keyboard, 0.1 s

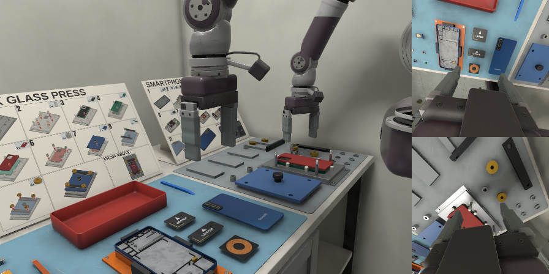R 289 241 904, -1 100 0, 93 1 36, 88. L 5 148 503, -1 100 1, 65 0 76, 88. Base. Camera 322, -1 25 97, 100 4 0

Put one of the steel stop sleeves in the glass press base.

R> d2 f7 w9 e3
